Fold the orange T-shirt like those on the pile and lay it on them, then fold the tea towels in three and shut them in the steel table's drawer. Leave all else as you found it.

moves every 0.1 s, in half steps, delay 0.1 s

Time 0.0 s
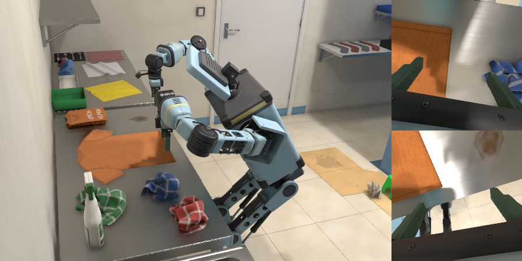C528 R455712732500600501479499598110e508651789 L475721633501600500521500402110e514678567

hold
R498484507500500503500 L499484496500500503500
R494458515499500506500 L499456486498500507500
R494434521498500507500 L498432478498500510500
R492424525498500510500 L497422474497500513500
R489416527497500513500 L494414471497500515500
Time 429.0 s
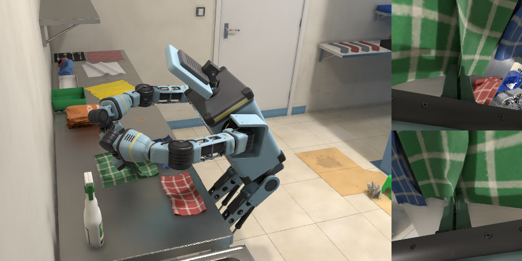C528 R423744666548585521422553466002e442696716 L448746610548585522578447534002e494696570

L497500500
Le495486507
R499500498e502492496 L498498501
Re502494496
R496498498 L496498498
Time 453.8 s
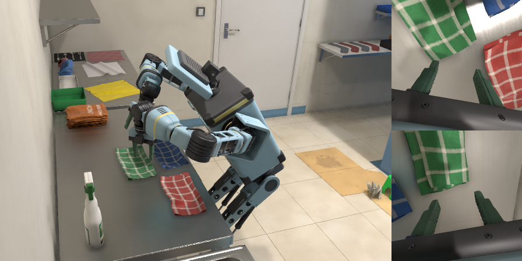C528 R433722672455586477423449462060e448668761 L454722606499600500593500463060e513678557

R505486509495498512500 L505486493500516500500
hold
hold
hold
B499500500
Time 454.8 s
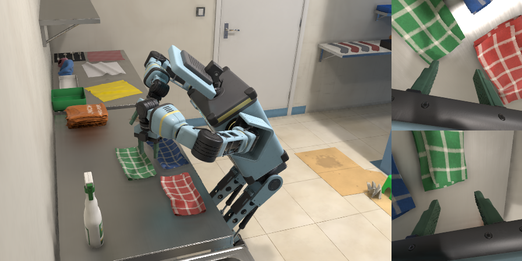C528 R442720676450582473427443462060e461667766 L464720607500600500589500454060e526678560

B440502502
B439502502
B439502501
B443501501
B450501501
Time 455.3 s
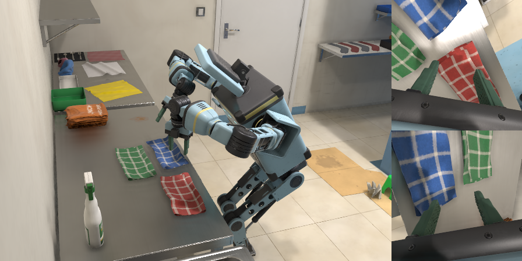C528 R474719684449582473427443462060e492667774 L497719615499600500589500455060e559678569

B460501501
B471501501
B484500501
hold
hold
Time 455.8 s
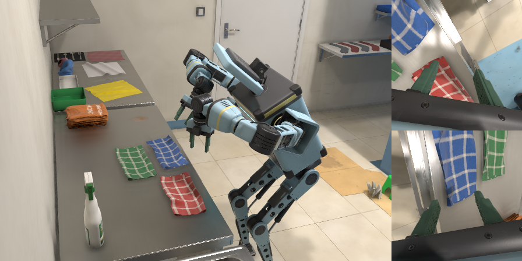C528 R491719689449582473428442462060e505667778 L514719620499600500589501455060e572678572

hold
hold
hold
hold
hold
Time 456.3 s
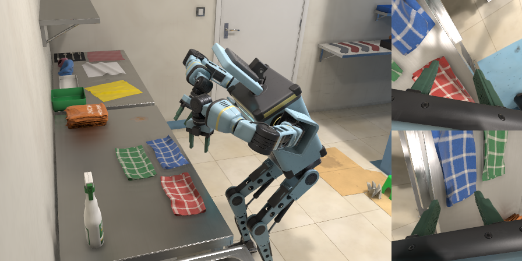C528 R490719688449582473428443462060e505667778 L513719620499600500589500455060e572678572

hold
R502490499e490514500 L500490500e494510499
R502474499e482526500 L501474502e489514499
R500460500498500501500e480524498 L500460500e487508500
R500450500e485510497 L500450500500500503500e488496505
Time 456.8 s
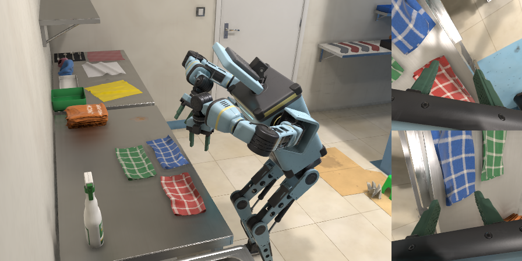C528 R490715688449582473428443462060e502670778 L513715620499600500589501455060e570679572

R500446500e491496495 L500446500e492484506
R500448500e495490494 L503448500e494476508
R500452500e498486494 L500452500e496472508
R500454500e501484494 L500454500e498470510
R502460499e502484496 L500458500e498474510
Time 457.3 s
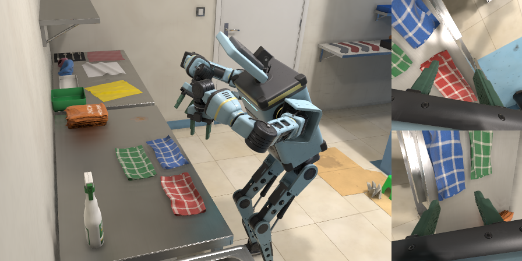C528 R490699689449581473428442462060e501667777 L513699620498600500589502455060e569673574

R502464499e503490495 L500464500e500476510
R500474500e503496495 L500474500e502478509
R497488500502500499500e503508495 L497488500500500497500e502488509
R499504498500500497500e501522494 L497504500e497506505
R499504498
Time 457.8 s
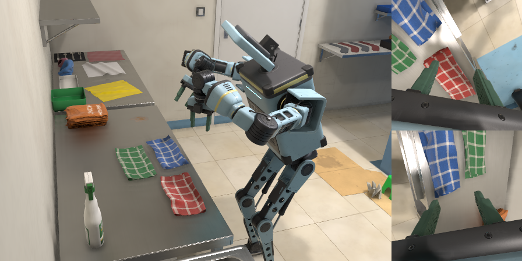C528 R490694688449582473428443461060e502668775 L513694620499600500589500455060e569669577

hold
hold
hold
R508524506498498504500 L500500500
R517550512496496508500
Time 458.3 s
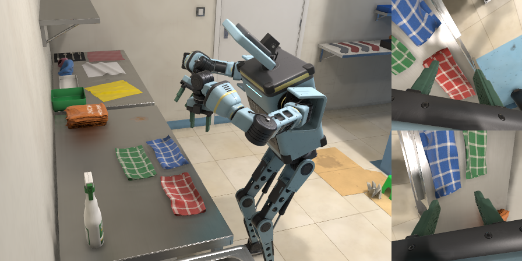C528 R490695688449582472428442462060e502670776 L513694620499600500589500455060e569669576

R521560513496494508500
R520556512495494507500
R520556512494496508500
R521558513495496509500
R520558515496494508500
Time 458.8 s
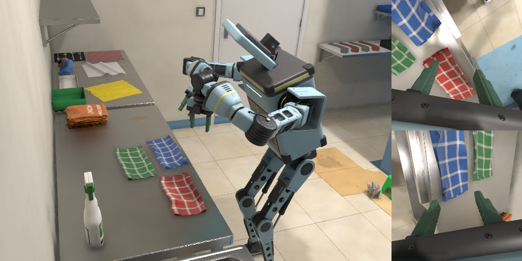C528 R496713692444576466435435461060e503681783 L513694620499600500589500455060e569669576

R519558513496494508500
R520558512494496508500
R520558512494494508500
R513560510492492512500
R509562508486490517500e525548537
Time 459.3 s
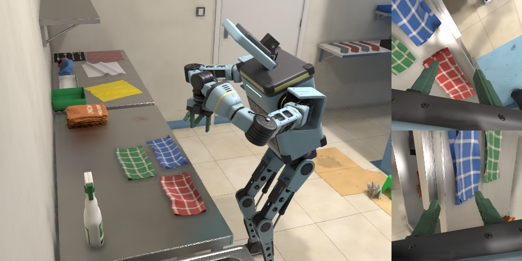C528 R501727695441570460442428461060e507693789 L513694620499600500589500455060e569669576

R506562508484490518500
R506560508484490518500
R506560508482490520500
R508562506484488521500
R508560506484488521500
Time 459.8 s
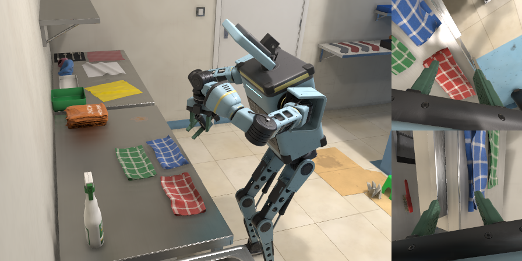C528 R503744697434552445459414468060e516707800 L513694620499600500589500455060e568670576

R508560506482490520500e537538529
R509560508482490520500e535534523
R508554506484490518500
R507534505492492512500
hold
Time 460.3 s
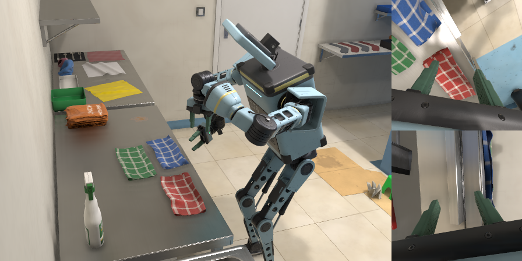C528 R505760699433532433478405478060e525716806 L513694620499600500589500455060e569670576

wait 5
R499500498
hold
hold
hold
R499504477492498506486
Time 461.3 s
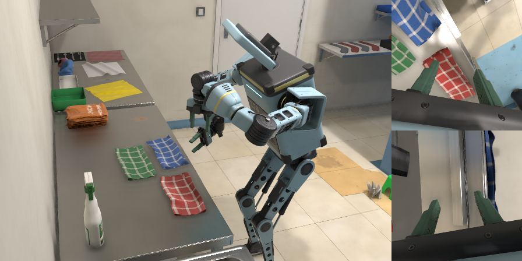C528 R505760699433531432479405478060e525716806 L513694620499600500589500455060e569669576

R500510456485494513500
R501514448481492515500
R501514448481492515500
R501512448483492514500e499534454
R501512450483492514500e498530453
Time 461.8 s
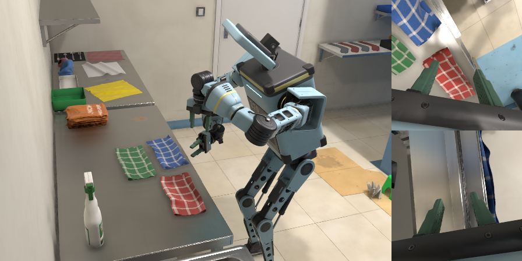C528 R505764687435513425491401491046e525726795 L513694620499600500589500455060e569669576

R493508457488496510500
R485506460492498506500
R480500462494500505500
R481502467495500504500
R488502479
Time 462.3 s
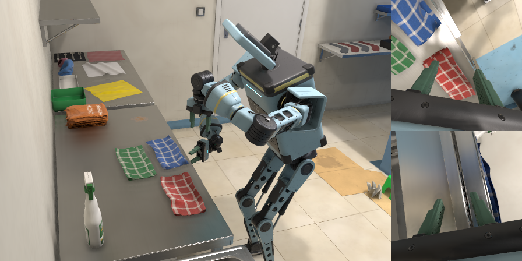C528 R501765675437500423500400500046e524731784 L513694620499600500589500455060e569669576

hold
hold
hold
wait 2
R497500497
R493500495
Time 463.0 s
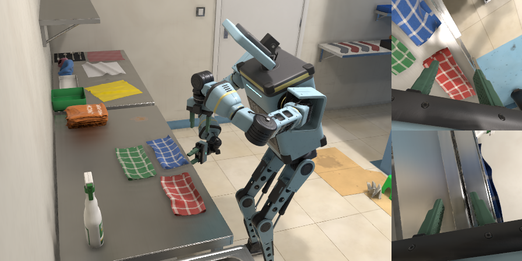C528 R501765674437500422500400500046e524731784 L513694620499600500589500455060e569669576

R491500492
R491500492
R492500494501500502500
R493500495
R495500497
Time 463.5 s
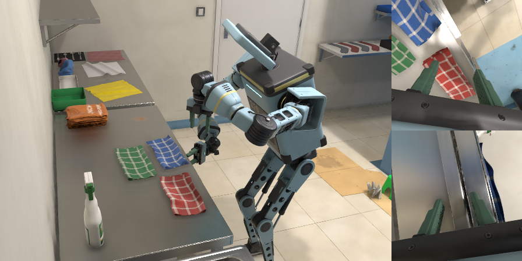C528 R498765672437500422500400500046e523731782 L513694620499600500589500455060e569669576

hold
hold
hold
R500500500500502500460
R500500500500502500460
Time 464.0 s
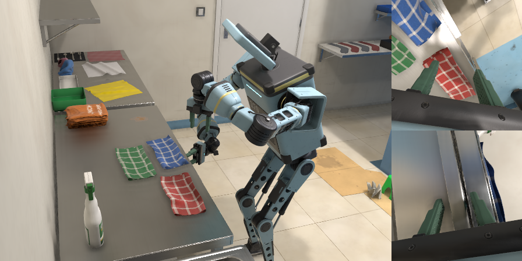C528 R498765672436500423500400500038e523731782 L513694620499600500589500455060e569669576

R500500500500500500462
hold
R501504502
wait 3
R503504500
R507504502
R512504505
R519504508
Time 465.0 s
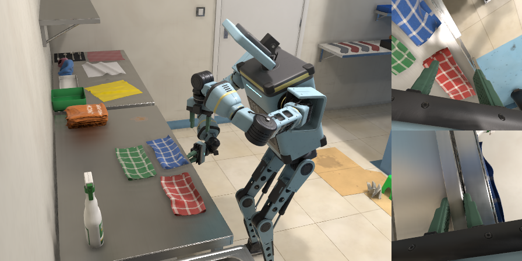C528 R498765672436499423500400500024e524732782 L513694620499600500589500455060e569669576

R526504510
R534504511
R543504514
R547504516
R547504516
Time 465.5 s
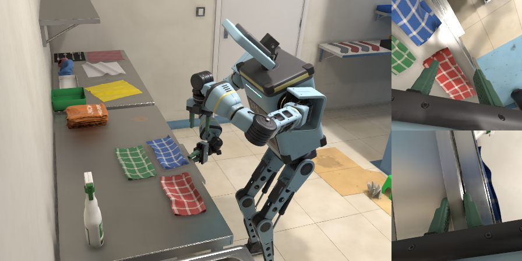C528 R505765674436500423500400500024e526733784 L513694620499600500589500455060e569669576

R544504516
R544504516
R544504516
R545504514
R545504514
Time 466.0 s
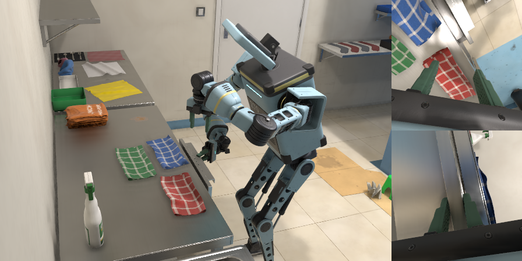C528 R515765677436500423500400500024e531736787 L513694620499600500589500455060e569669576

R545504514
R544504516
R544504516
R545504514
R545502514
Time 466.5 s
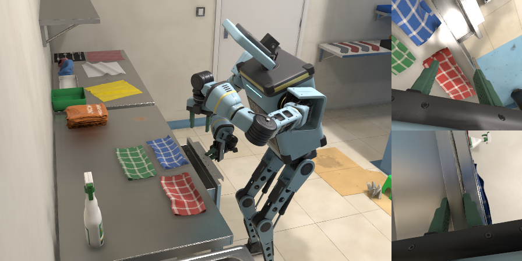C528 R526765681436500423500400500024e536739790 L513694620499600500589500455060e569669576

R545502514
R545502514
R545502514
R545502514
R543502514
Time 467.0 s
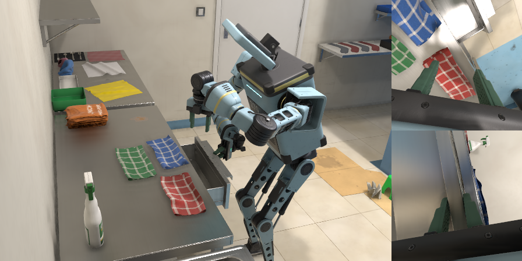C528 R537765684436500423500400500024e541742792 L513694620499600500589500455060e569669576

R544502513
R545502514
R545502514
R545502514
R541502513
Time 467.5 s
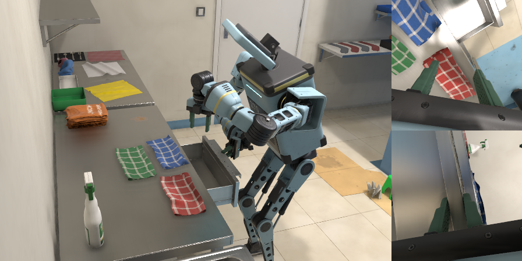C528 R547765688436500423501400500024e547744794 L513694620499600500589500455060e569669576

R537502511
R529502510
R524502507
R517502504
hold
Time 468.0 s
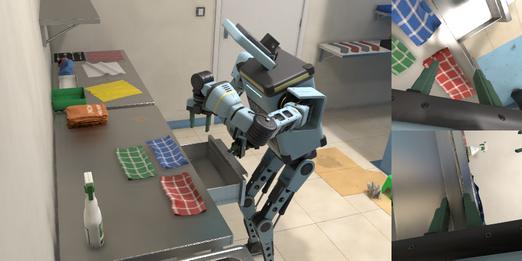C528 R554765690436499423501400500024e550746795 L513694620499600500589500455060e569669576

hold
hold
R500500500500500500500
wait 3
R503502500500500500522
R503502500502498499500
hold
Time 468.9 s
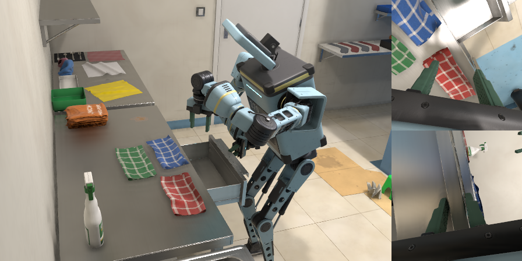C528 R555765690437500423500400500044e551746795 L513694620499600500589500455060e569669576

R499500506
R491502530499500498500 L498502501
R483502558 L495504504e500490500
R479500572 L494504505e501484502
R477500573 L495504504e501488502
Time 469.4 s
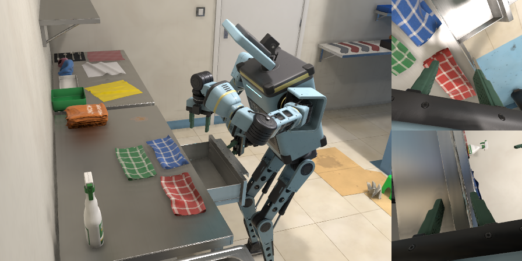C528 R552766701437501422499400500046e549739804 L512695620500600500589500455060e569668577

R477500570 L495504504500502500500e501488502
R480502571 L495508504502502499500e498492501
R479500572 L495502504e503486500
R479500572 L495504504e501488502
R477500573 L495504504e500488503
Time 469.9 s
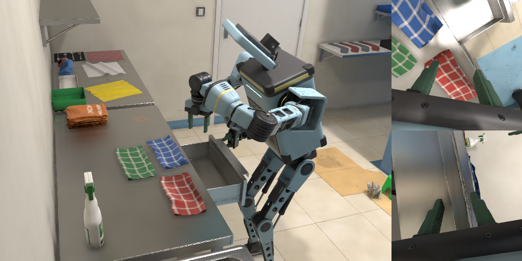C528 R546765720437500422499400500046e547725818 L511696621499600500589501454060e569664577

R479504572 L494508505500502500500e500490503
R476500569 L492504506500506500500e498488504
R475500562 L492506506500508500500e498488504
R476500559 L491510505500510500500e495496504
R474498560 L490504503500510500500e497490505
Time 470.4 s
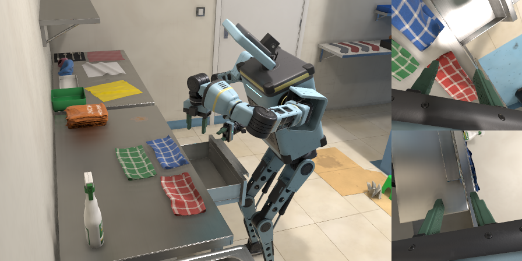C528 R540765739437501423499400500046e549711828 L509698623500600500586500449060e568662578

R476500559 L491508505500510500500e495490507
R473496556500500500504 L489506506500512500500e495492507
R457486533498498494500 L491514508500512500500e492502506
R437474508495500491500 L491516508500512500500e494504505
R428468494494500489500 L491516508500514500500
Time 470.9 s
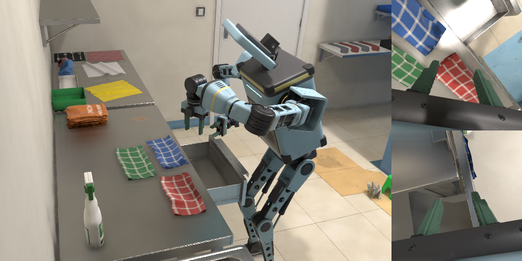C528 R529762749437501422496400502050e550699834 L506701625500600500580500440060e567661580

R428468494493500488500 L491518508500514500500
R429468496493500488500 L492518509500514500500
R428468497494500487500 L492518509500514500500
R428468494494500487500 L490516510500514500500
R432468493494502487510 L490516510500514500500
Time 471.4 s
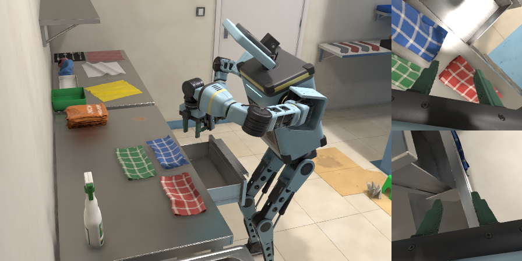C528 R510753748437504422484402508050e551690836 L504705627500600500572500430060e564663582

R444470489496506483500 L491516508500512500500
R462476482498508476500 L492514506498508501500
R469478478501510473500 L494512505500506503500
R472478479503510472500 L494512505500508503500
R474478478502510470500 L492512506498508501500
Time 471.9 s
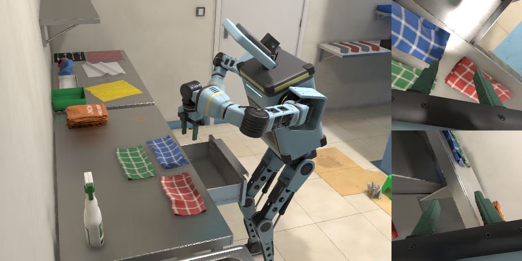C528 R498746743434517427463408512060e552686837 L502709629499600500565500424060e563665583

R472476479500510472500 L494514508500508500500
R472478479501510473500 L492514506500508500500
R472478479501510473500 L494514505498508501500
R474478478500508472500 L494512505498508501500
R476480481501508473500 L494512505498506501500
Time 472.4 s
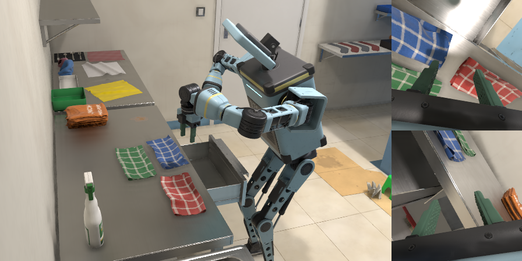C528 R491740737435534432442420516060e550684836 L500713630498600499559500419060e561667584

R478482482501508473500 L492510506498506501500
R478482482500510474500 L494510508500506500500
R476480481500510474500 L494512505501508502500
R477480478501508473500 L494514505500508503500
R478484477503512472500 L494512505498506501500
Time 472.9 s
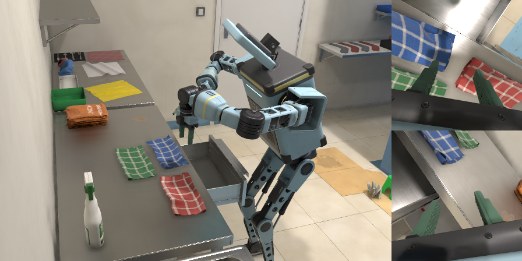C528 R485734731439549438426436521060e544684834 L498716632497600499554500416060e560668585

R485492476503518475500 L494510505500506500500
R489498478502522477500 L494510505500506500500
R491500476502524480500 L494510505498504501500
R491500476502524480500 L494508505500504503500
R491500476502522480500e451502460 L495508504501506502500
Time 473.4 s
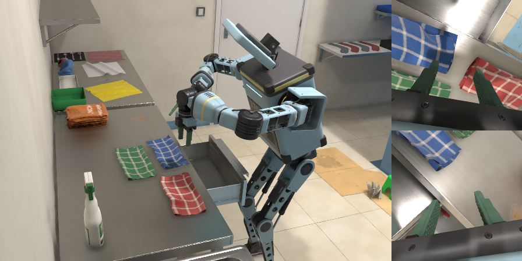C528 R481733724441564452419454537060e532687825 L496719634496600498549501413060e558670587

R490498475502522480500 L495510504500506500500
R490498475504524479500 L494510505498504501500
R491500476504524479500 L495510507498504501500
R492500478502524480500 L497510505500506500500
R494498477502522480500 L495510504500506500500
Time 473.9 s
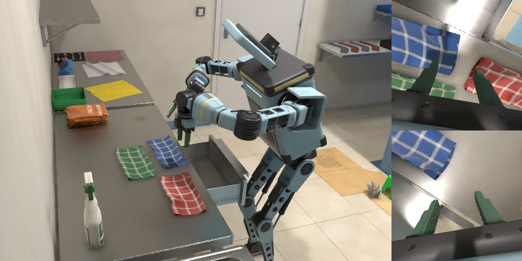C528 R479733719445575464422467552060e520687813 L495722635496600498545500411060e557671588

R493498475502522480500 L495510504500504503500
R491498476504524479500 L494510505500504503500
R493498475504524479500 L494508505500504500500
R493498475502522480500 L494508505500506500500
R493498475502522480500 L495510504498506501500
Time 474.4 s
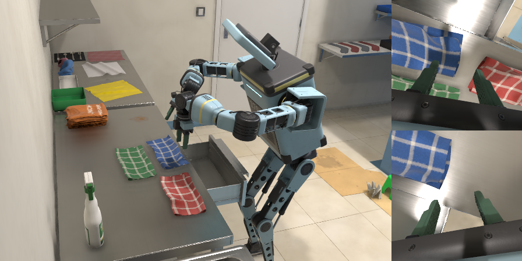C528 R477733712454586477430480568060e511687800 L493724636495600498541500409060e556672589

R494498474502522480500e475490451 L495510504498504501500
R495498475502522480500 L494510505500504503500
R494498477504524479500 L494510505501504502500
R495498475504524479500 L497510505500506500500
R494498474502522480500 L495508504498506501500
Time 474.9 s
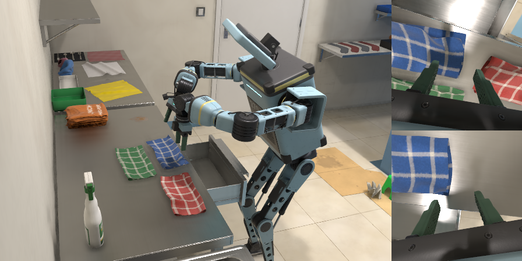C528 R475732705468594488444491582060e505685787 L492727637493600498536500407060e555674590

R494498474502522480500 L494508505498504501500
R494496474502524480500 L494510505500504500500
R495496475503524482500 L494510505500506500500
R495498475502522480500 L495510504500506503500
R494496474502522480500 L495510504500504503500
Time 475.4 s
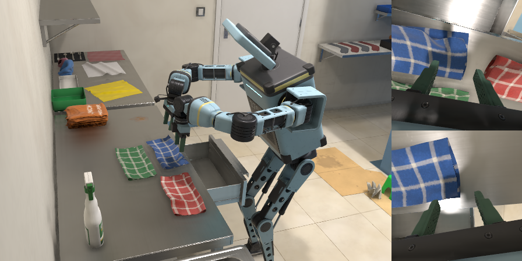C528 R473731698484599495462499592060e501685774 L491729639492600498532500405060e554675591

R495496478502518483500 L495508504500504500500
R498498488
hold
R501500502500500500500
hold
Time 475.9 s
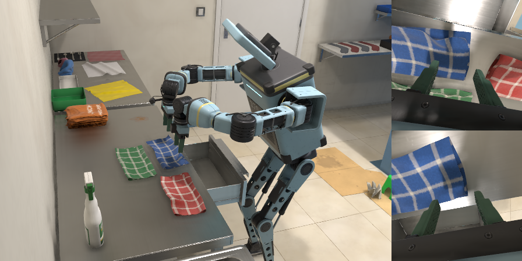C528 R473731695492600496469501595060e501685769 L490730639492600498530500405060e554675592

R495508494502500499500 L499508498500498500500
R486520483503496497500 L493522501502494496500
R481530474503492495500 L487534500502492493500
R477532472504490492500 L486538501502490493500
R477532472502490493500 L487536500502490493500
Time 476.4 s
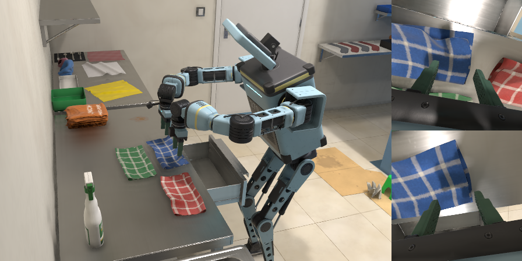C528 R469736691496600499465500594060e500687761 L488737639496600499535500407060e552679595

R479532471503492495500 L487536500502490493500
R484532477503494495500 L488534502502492496500
R491530489 L494532499502496499500
R496528498e500506497 L497530500
R500528500 L501528502
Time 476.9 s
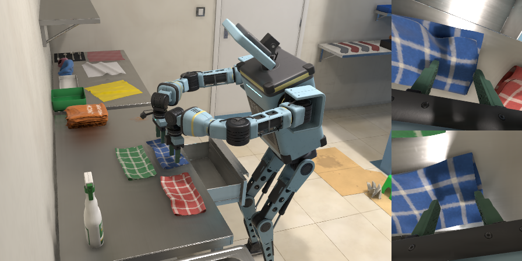C528 R465746686500600500460500592060e501690753 L486747639500600500541500409060e550684598

R500522500 L501524502
R500510500
hold
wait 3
R500502500
hold
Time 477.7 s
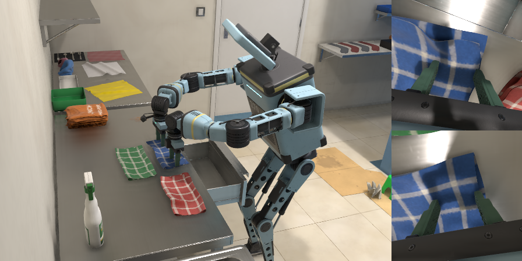C528 R465748686500600500461500592060e501691753 L486749639500600500541500409060e550685598

hold
R502500499
hold
hold
L500502500
R500504500 L500504500
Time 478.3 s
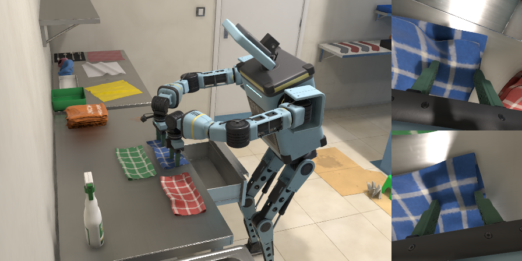C528 R465748686500600500461500592060e501691753 L486749639500600500541500409060e550685598

R500506500 L500506500
R500508500 L500506500
L500508500
L500510500
hold
hold
